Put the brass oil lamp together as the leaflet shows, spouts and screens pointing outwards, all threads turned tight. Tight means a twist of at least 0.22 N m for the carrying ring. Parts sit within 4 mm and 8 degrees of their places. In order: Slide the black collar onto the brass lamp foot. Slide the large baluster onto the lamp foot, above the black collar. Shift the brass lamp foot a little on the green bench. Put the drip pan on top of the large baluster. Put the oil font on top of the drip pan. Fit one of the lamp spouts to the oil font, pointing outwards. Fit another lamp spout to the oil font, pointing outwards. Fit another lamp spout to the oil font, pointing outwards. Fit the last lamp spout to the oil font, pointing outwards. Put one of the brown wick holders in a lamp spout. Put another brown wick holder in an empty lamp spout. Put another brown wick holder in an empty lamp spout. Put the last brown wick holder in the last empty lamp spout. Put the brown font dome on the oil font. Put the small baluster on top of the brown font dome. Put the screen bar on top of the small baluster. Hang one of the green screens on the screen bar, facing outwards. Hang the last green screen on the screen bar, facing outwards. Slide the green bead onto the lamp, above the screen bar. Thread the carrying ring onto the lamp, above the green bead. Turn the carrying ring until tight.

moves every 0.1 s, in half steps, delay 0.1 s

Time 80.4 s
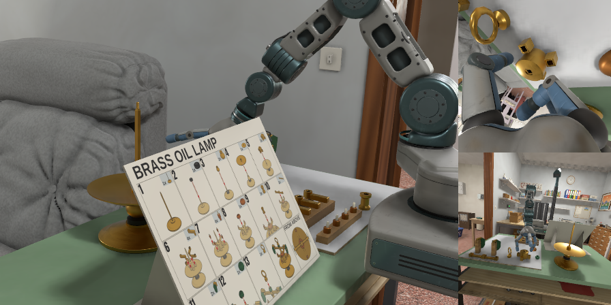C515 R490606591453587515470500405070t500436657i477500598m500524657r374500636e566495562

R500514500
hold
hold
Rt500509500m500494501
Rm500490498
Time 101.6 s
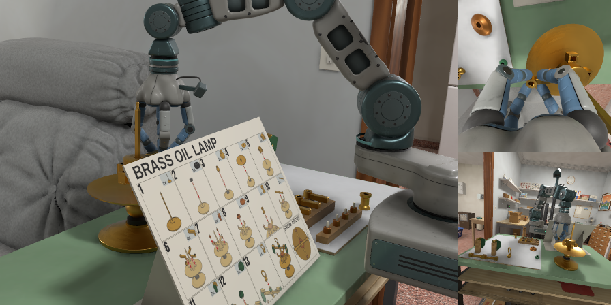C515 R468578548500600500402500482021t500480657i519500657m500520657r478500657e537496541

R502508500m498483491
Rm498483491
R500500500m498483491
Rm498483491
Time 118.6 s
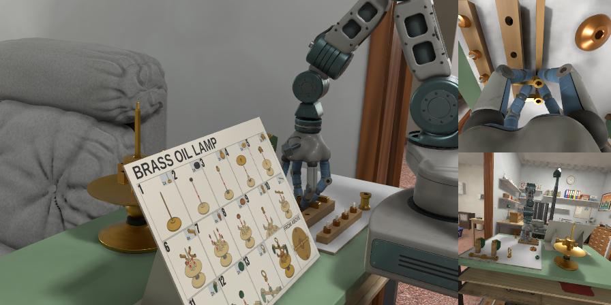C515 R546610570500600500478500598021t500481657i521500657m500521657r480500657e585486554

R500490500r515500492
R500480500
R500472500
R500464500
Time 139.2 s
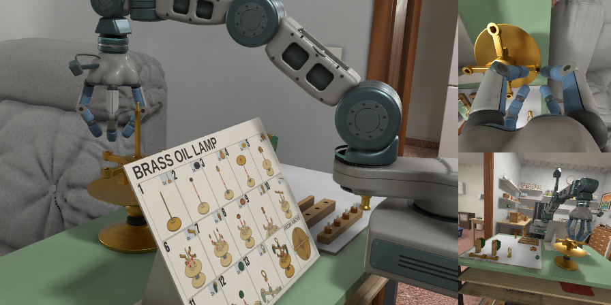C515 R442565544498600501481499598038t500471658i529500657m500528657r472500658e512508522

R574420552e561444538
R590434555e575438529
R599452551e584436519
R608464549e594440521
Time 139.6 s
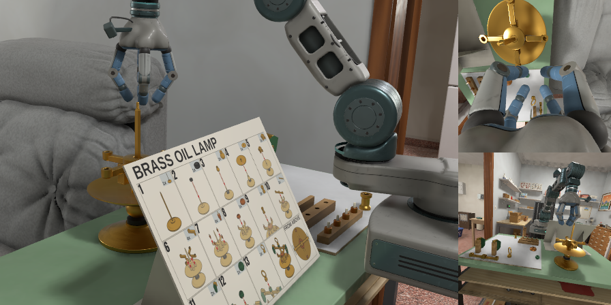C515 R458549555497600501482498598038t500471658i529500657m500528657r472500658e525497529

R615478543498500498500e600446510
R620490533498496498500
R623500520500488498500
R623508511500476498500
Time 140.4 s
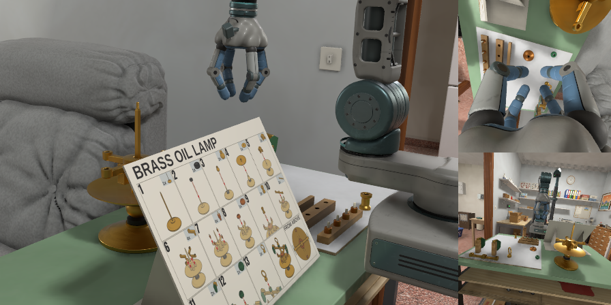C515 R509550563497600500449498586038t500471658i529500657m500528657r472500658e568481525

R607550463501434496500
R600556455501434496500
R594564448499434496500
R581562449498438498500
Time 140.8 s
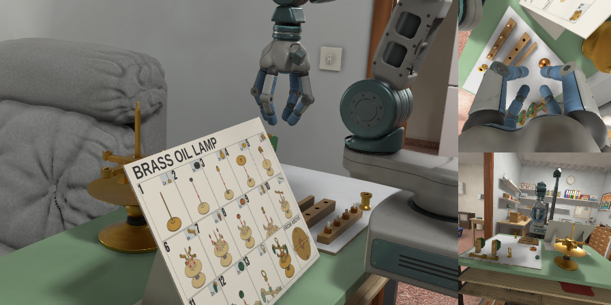C515 R531561555498600500414498551038t500471658i529500657m500528657r472500658e590484517

R551542466498458498500
R524522483498480498500e527512506
R510514492498490498500e518502520
R504510499500492498500e526494555
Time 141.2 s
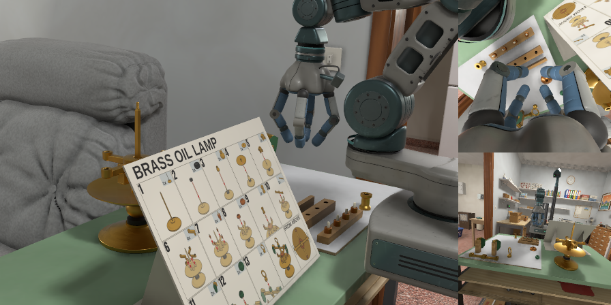C515 R541569549499600500404499527038t500471658i529500657m500528657r472500658e603490514

R505510497500492500500e537484590
R510510492498492500500e541482600
R515510487498492500500e530490566
R511510486500492500500e518498529
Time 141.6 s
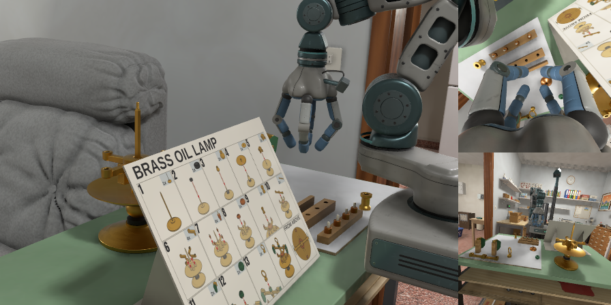C515 R543571548500600500402500521038t500471658i529500657m500528657r472500658e610487531

R509510490500492500500e511500513
R508510494500492500500e509498514
R510510494500490500500e509494523
R508510492500490500500e509492525
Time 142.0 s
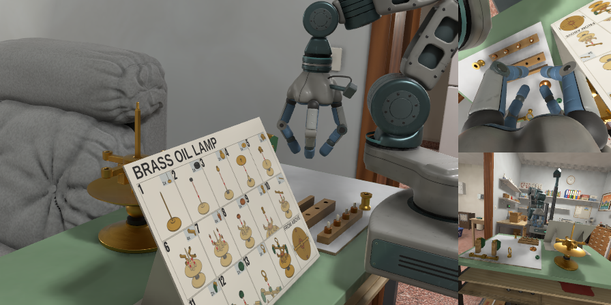C515 R545573546500600500401500515038t500471658i529500657m500528657r472500658e613487536

R508510492498492500500e507492522
R510510492498492500500e506492518
R510510492500492500500e507494516
R513522487500486500500e503488523
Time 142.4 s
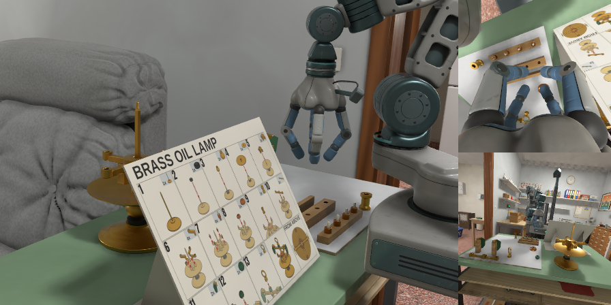C515 R547576544500600500400500509038t500471658i529500657m500528657r472500658e614486541

R524544475500474500500e497482530
R534558467500466500500
R532564466500466502500
R525570471498474502500
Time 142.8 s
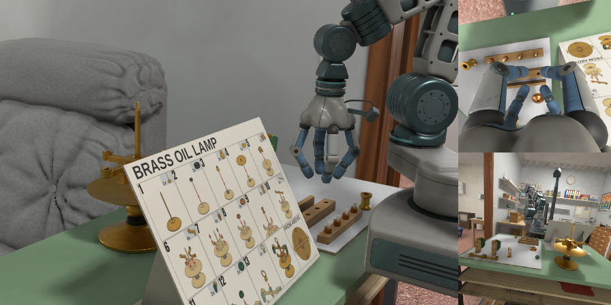C515 R552586538500600501401500489038t500471658i529500657m500528657r472500658e613482546

R517566479498484500500
R509552488498492500500
R503532495
R502512498500498502500
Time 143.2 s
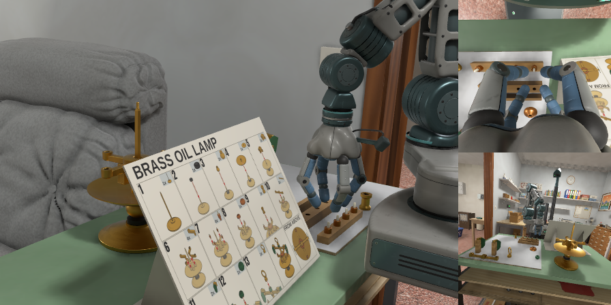C515 R555598534501600500402501478038t500471658i529500657m500528657r472500658e605481544

R500502500
hold
hold
R500512502t500505500i495500500m500496500r505500500e494504492
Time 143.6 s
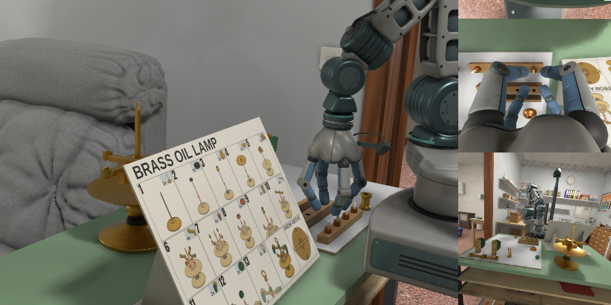C515 R555599534500600500403500478038t500471658i529500657m500528657r472500658e604481544

R502526502e480508487
R502542502t500505500i495500500m500496500r506500500e466514486
R500550502t500505500i495500500m500496500r505500500e460518487
R500544502m500496500e468518489
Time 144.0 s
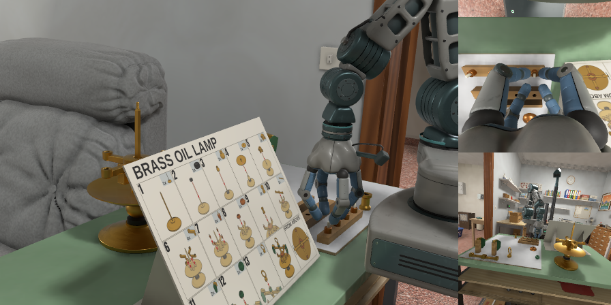C515 R556606535500600500403500478029t500477658i524500658m500525657r477500658e599482542

R500528500t500503499i496500498m500496499r505500498e479514493
R502514500t500507497i490500495m500490496r510500495e491508496
R500504500t500499500i500500501m500499500r499500500
Rt500498501i502500502
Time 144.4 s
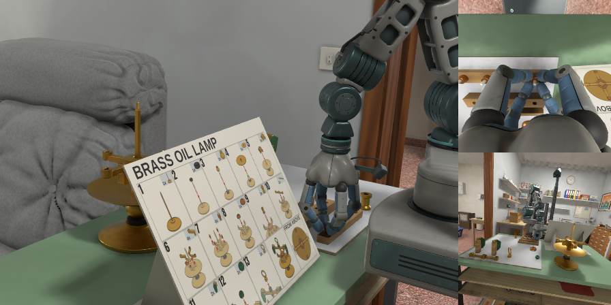C515 R556612535500600500403500478015t500483656i517500655m500517655r484500655e594485540

Ri504500502
Rt500504500i496500500m500498501r502500501
hold
Rt500505500i495500500m500496500r505500500
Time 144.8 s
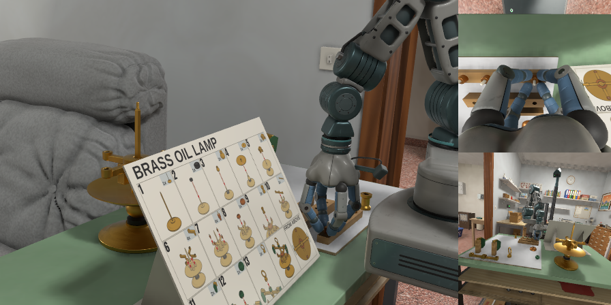C515 R556611535500600500403500478017t500482657i518500657m500519657r481500657e594485540

Rt500504500i496500500m500496500r505500500
Rt500499500i501500500m500496500r502500500
Rt500502499i497500498m500498499r503500498
Rt500506497i491500495m500493496r508500495
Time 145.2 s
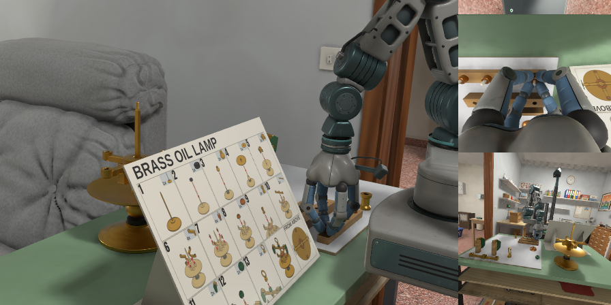C515 R556611535500600500403500478013t500484658i516500658m500516658r484500658e594485540

Rt500507497i489500495m500492495r510500495
hold
R500492500i491500496m500492496
R500482502
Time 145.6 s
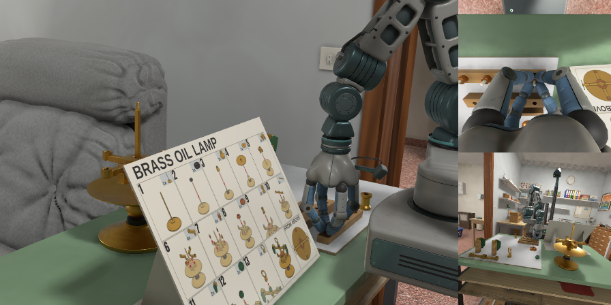C515 R556611535500600500403500478011t500485657i515500657m500515657r485500657e594485540

R497472505t500506497
R489466512
R473464531500496498500i490500495m500491496r510500495
R455464551500494498500t500507497i489500495m500490495r511500495
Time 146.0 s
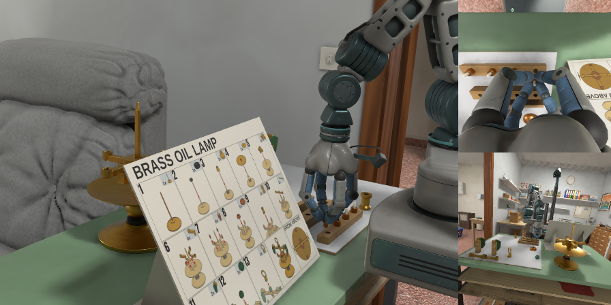C515 R554605537500600500403500477011t500485657i515500657m500515657r485500657e599484541

R442464565500488500500t500508496i488500494m500489494r512500494
R433466569502480500500i487500493m500488494r513500493
R425466569502472498500
R421468566502468498500e454516520
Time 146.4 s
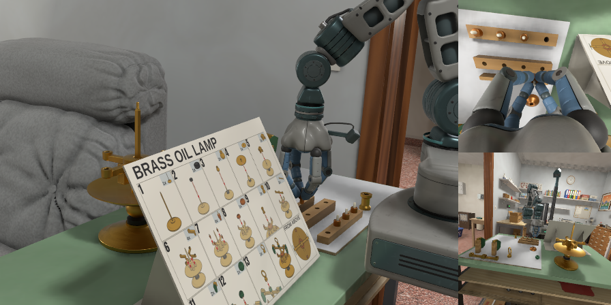C515 R541597551500600500406500466010t500486657i514500657m500515657r485500657e596484545

R418468563504466501500e455518518
R419468559503464503500
R412468552502462500500
R409468549504462501500
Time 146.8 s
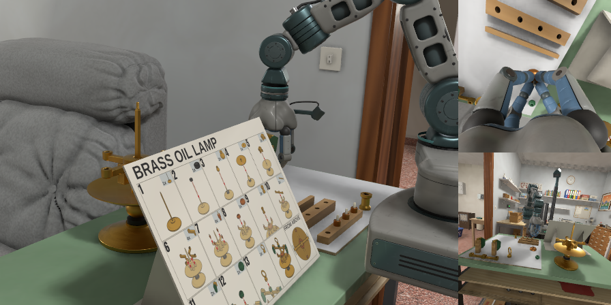C515 R523590564500600501418501442010t500486657i514500657m500515657r485500657e585487550

R408468543504462501500
R407468538503464503500
R403468531503464503500
R402468525503462503500
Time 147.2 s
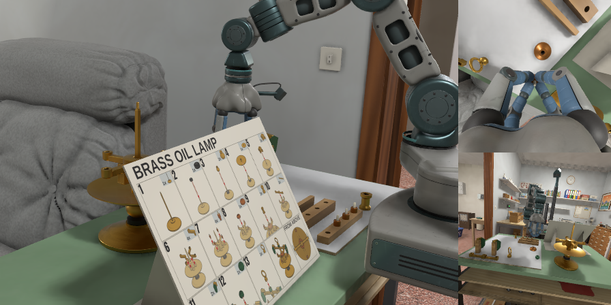C515 R503583573499600503437501422010t500486657i514500657m500515657r485500657e571492554

R400468516502462500500
R400468508502464500500
R398470497503464503500
R398472489503462503500
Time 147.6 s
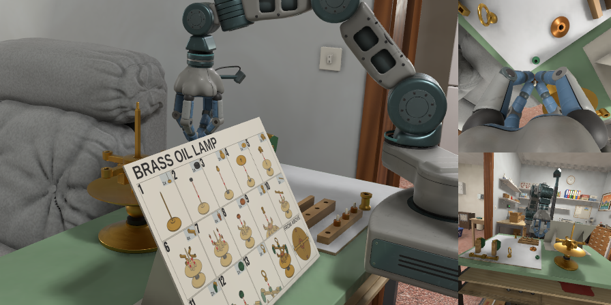C515 R481576576498600503462502408010t500486657i514500657m500515657r485500657e553498555

R401472477503462503500
R401476467502464502500
R406478452502464502500
R412482443503466505500
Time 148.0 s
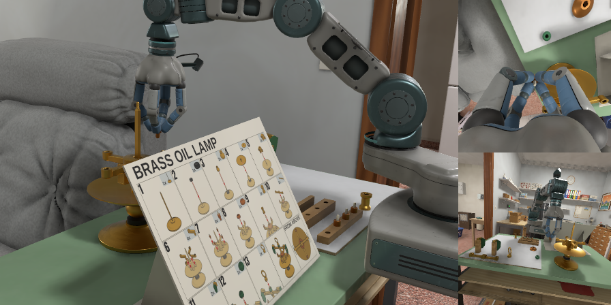C515 R460570570496600503489502401010t500486657i514500657m500515657r485500657e535505551

R422486429503470505500
R432490421502476502500
R450496423502486500500
R467500431502492500500
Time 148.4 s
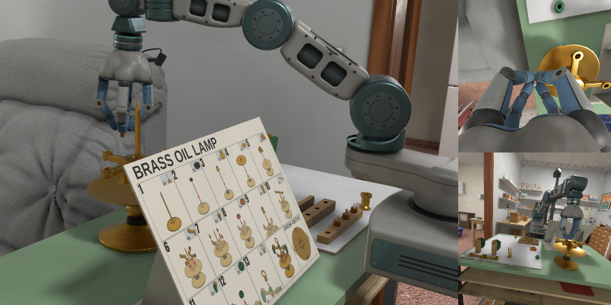C515 R443567552494600503511503401010t500486657i514500657m500515657r485500657e517511536

R484502445
R492504463
R496504481
hold
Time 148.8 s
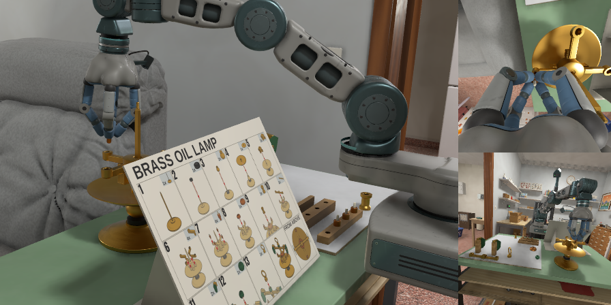C515 R440568544493600503512504401010t500486657i514500657m500515657r485500657e515511531

hold
hold
hold
hold
R500504500
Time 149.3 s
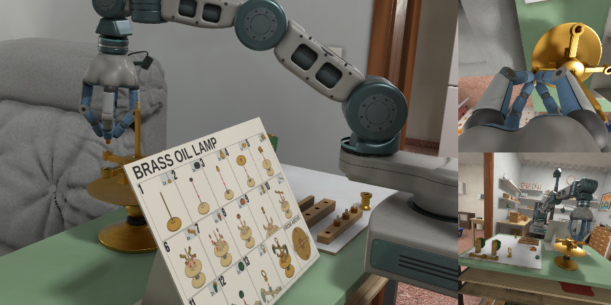C515 R440568544493600503512504401010t500486657i514500657m500515657r485500657e515510530

R500508500500498500500
R500512500e504518511
R500512500e504520511
R500510502e504514509
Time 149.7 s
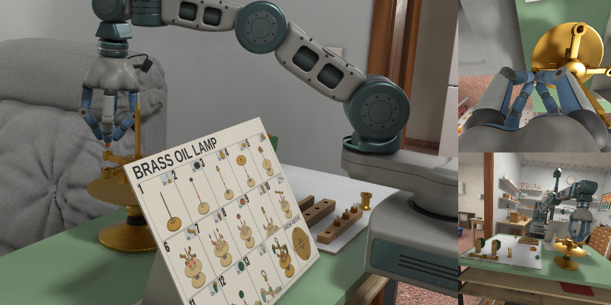C515 R440570543493600503513504401010t500486657i514500657m500515657r485500657e515512531

R498510500e505510507
R498510500e505508505
R500512500e505510505
R500512500e505510505
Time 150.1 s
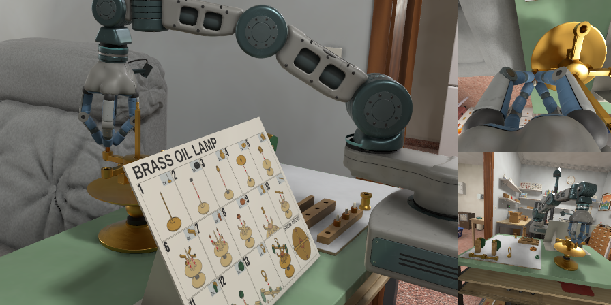C515 R440572544493600503513504401010t500486657i514500657m500515657r485500657e515514533

R500510500e505508505
R500510498e505506505
R500508498e505506503
Re504504501
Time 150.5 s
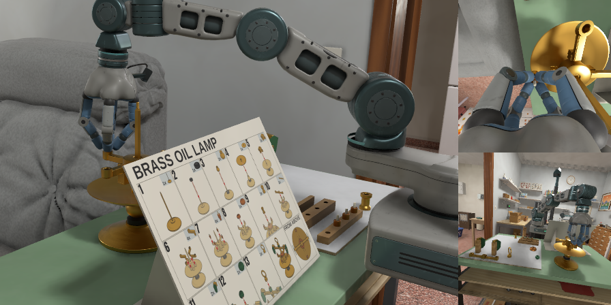C515 R440575543493600503513504401010t500486657i514500657m500515657r485500657e516515534

R500500500498500500500
hold
hold
Ri488499494m501489494r512499494
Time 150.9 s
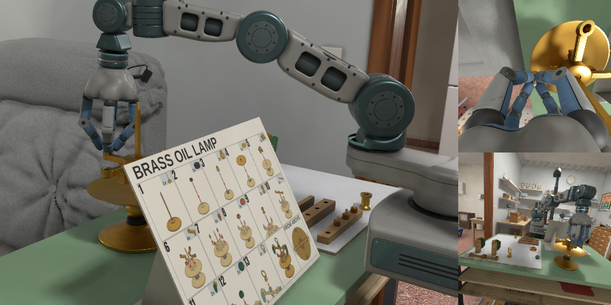C515 R440575543493600502513503401010t500486657i514500657m500515657r485500657e516517534

Rt500504498i494500497m500494497r506500497
Rt500499500i501500500m500501500r499500500
Rt500498500i502500500m500502500r498500500
Rt500496500i504500500m500504500r496500500
Rt500496500i504500500m500504500
Rm500502500
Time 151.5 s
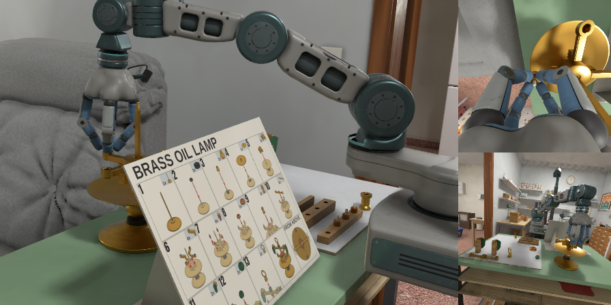C515 R440575543493600502513503401017t500482657i518500657m500518657r482500657e516517535

hold
Rt500499500i501500500m500501500r499500500
R500492500t500499500i501500500r498500500
R500480500i501500500
R502462500
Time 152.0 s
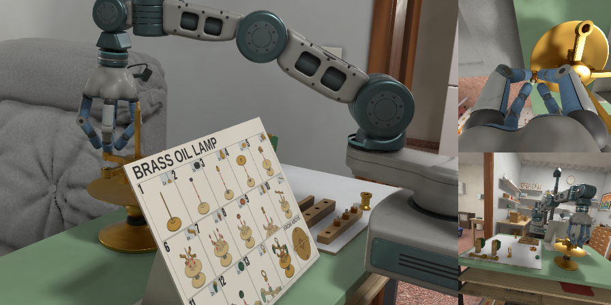C515 R440574543493600502513503401022t500479657i520500657m500520657r479500657e515516534

R503442505
R517430516
R538428531e521434472
R553444545e536444496
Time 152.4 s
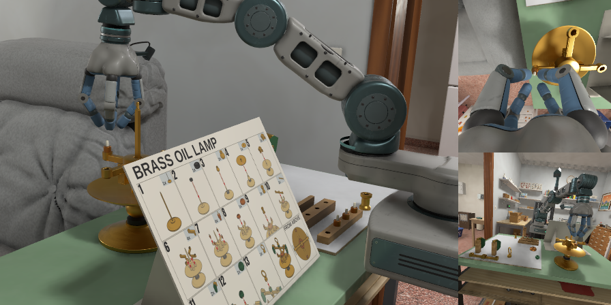C515 R442561546493600502513503401022t500479657i521500657m500521657r479500657e515509531

R558470542e551462530
R558488544500498498500e559474548
R566494546e569478557
R578498544498498498500e584476564
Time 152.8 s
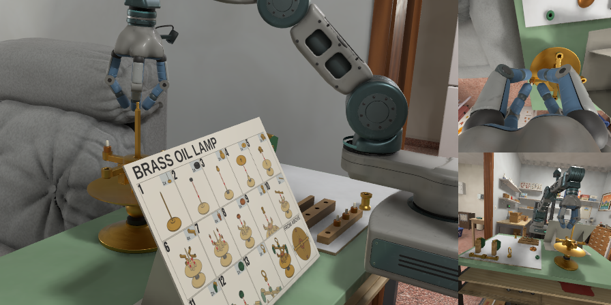C515 R456554557494600503514504401022t500479657i521500657m500521657r479500657e529499538

R592506548498498498500e593472558
R596514546498498498500
R596522536498496498500
R596526528
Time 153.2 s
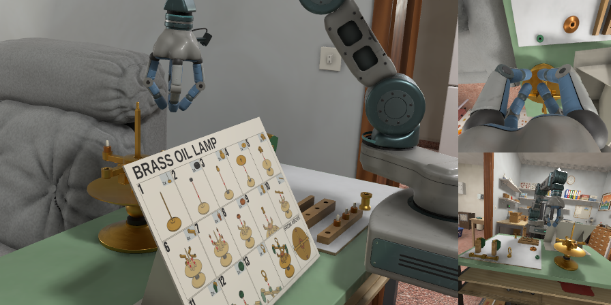C515 R473557565495600503515503401022t500479657i521500657m500521657r479500657e545494546

R599530525498498498500
R600534519497498497500
R598536510498498498500
R598538504498498498500
